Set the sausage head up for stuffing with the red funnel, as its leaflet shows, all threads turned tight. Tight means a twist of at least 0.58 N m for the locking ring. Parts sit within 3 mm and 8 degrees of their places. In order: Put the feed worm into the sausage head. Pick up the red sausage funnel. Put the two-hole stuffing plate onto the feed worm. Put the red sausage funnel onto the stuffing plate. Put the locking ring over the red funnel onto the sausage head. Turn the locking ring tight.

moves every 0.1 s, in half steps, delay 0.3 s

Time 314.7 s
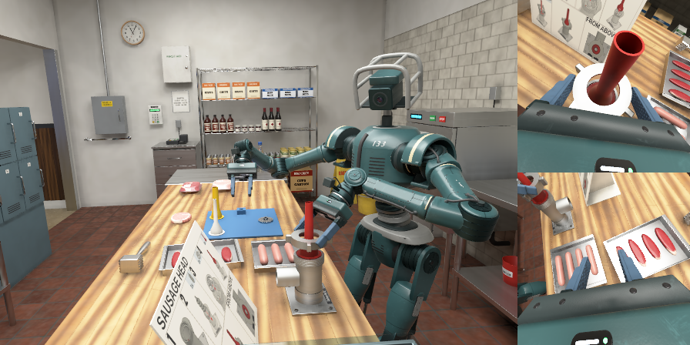C512 R483584556497571429400500504051e523577651 L532594473430563466456500590098e631573450

L501514502498502501500
L502508499497512500500
L500506500499526498500
L501506502500534497500e535472491
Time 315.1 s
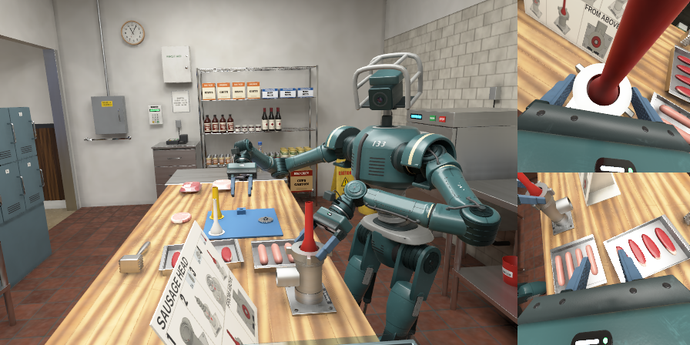C512 R483584556497571429400500504051e523577651 L532600473429563468458499591098e633575450

L501508502500536497500
L500508503500538497500
L500508503500538497500
L501506504500538497500
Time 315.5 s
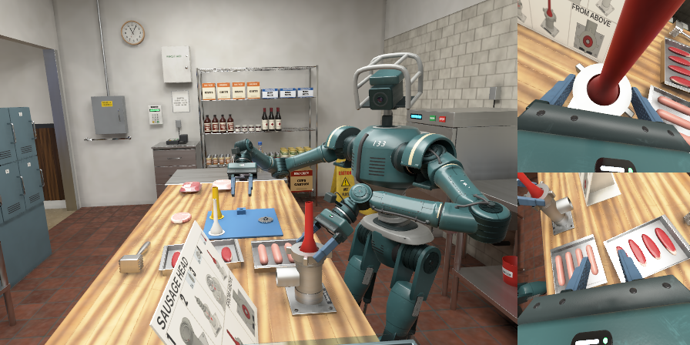C512 R483584556497571429400500504051e523577651 L531600473424562482476499597098e640570449

L501504504500536497500
L503502503500532497500
L503498503500528497500
L503496503502516499500
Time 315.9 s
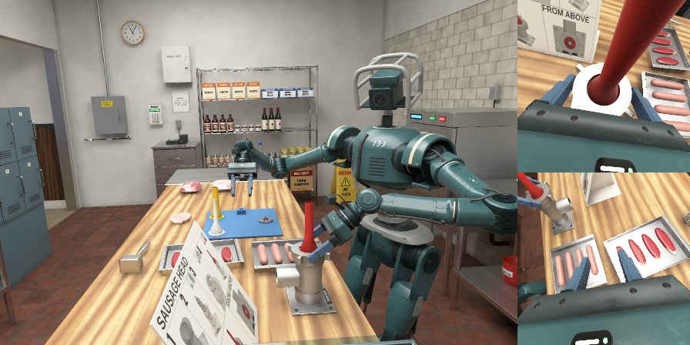C512 R483584556497571429400500504051e523577651 L531600474422562504504500600098e646566448

L501496502500506500500
hold
hold
L501492502
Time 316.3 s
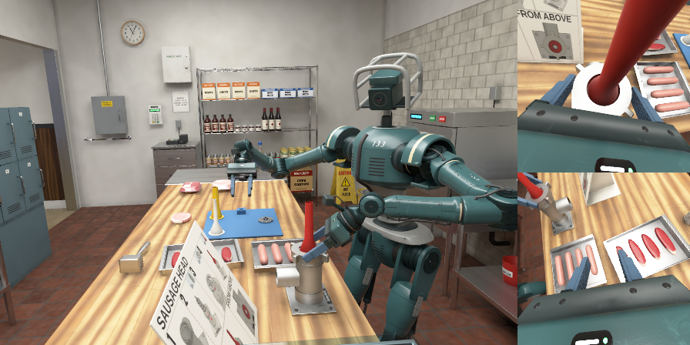C512 R483584556497571429400500504051e523577651 L531600474424563516520500598098e646565447

L501490502
hold
hold
hold
L501490502501500502513
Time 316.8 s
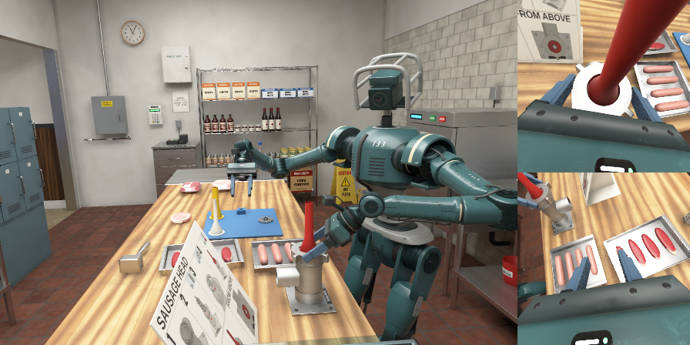C512 R483584556497571430400500504051e523577651 L531600474424564516521500598098e646564447

hold
hold
hold
L504500499
L511486498
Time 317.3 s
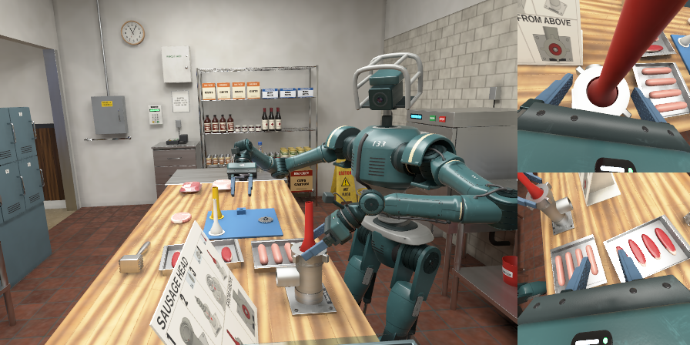C512 R483583556497571429400500504051e523577651 L531598475424563516520500598110e646564447

L523476496500500500480
L536478493
L543482492500500500460
L547486490500500500465
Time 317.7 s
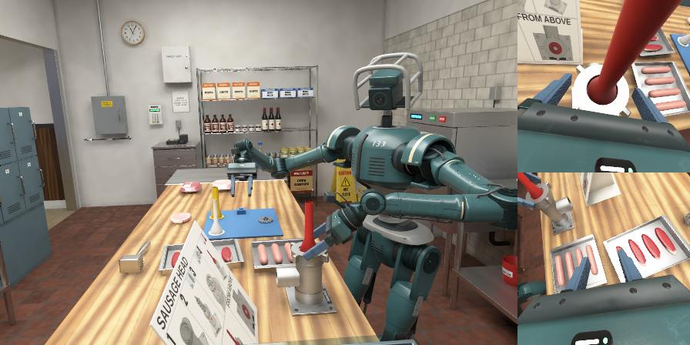C512 R483584556497571429400500504051e523577651 L533596474424563516521500598110e649562447

L547490490499502496460
L544492493498502491460
L536496498494504484460
L522504504490506474460
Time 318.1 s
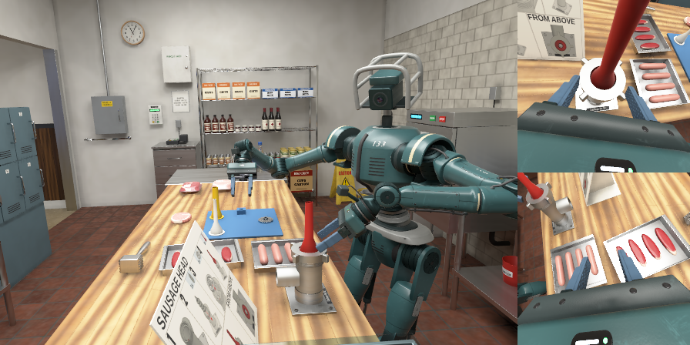C512 R483584556497571429400500504051e523577651 L543592472424563516520500598074e659557449

L511508506488504471460
L505512506488504474460
L501516504493502482466
L495520504
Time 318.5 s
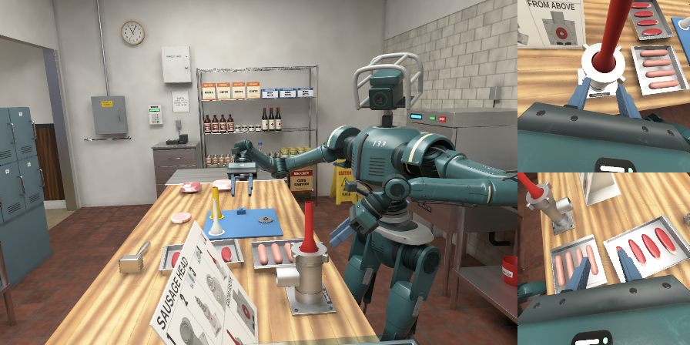C512 R483583556497571429400500504051e523577651 L549592472435574515524502597038e657556448

L494518502499500498500
hold
hold
hold
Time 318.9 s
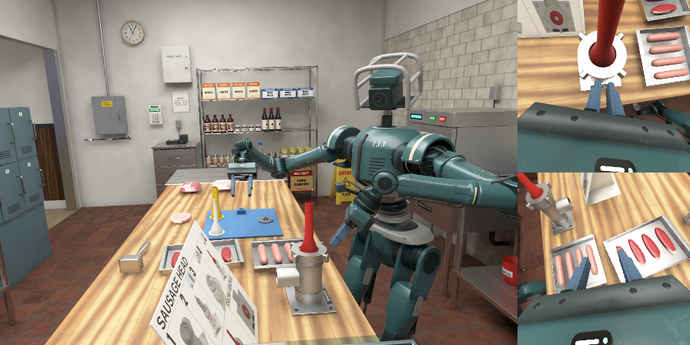C512 R483584556497571429400500504051e523577651 L549596473443581512525504597002e653559447

L499508496502500499500
L498516491504500499500
L495520486506500500500
L494518481507500499500
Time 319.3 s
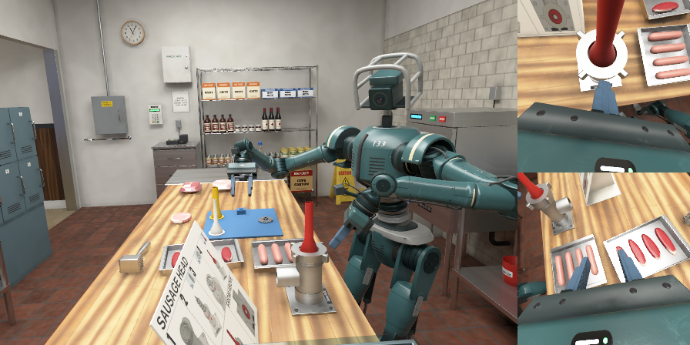C512 R483583556497571429400500504051e523577651 L549597473443582512525504597000e652559447

L492512475509500498500
L491506471510502496500
L483502465512502489500e470502497
L473500460514500483500
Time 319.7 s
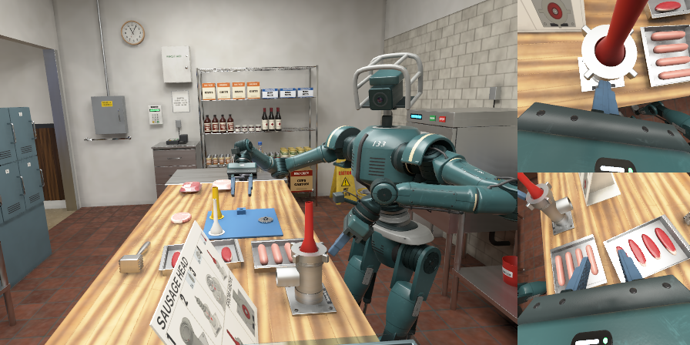C512 R483584556497571429400500504051e523577651 L548601469444581516525499597000e652560447

L460500460516500476500
L454502469516504470500
L450500482515506466500
L452500494512506465500
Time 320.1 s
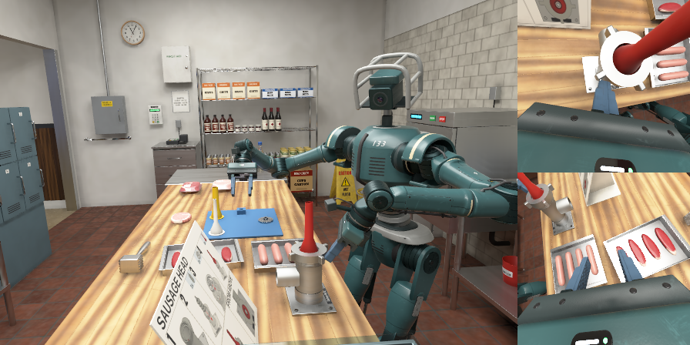C512 R483583556497571429400500505051e523577651 L542601461455585526525485595000e641562447

L452500502511508467500
L451500508508508467500
L449500518499510466500
L449500526492512467500
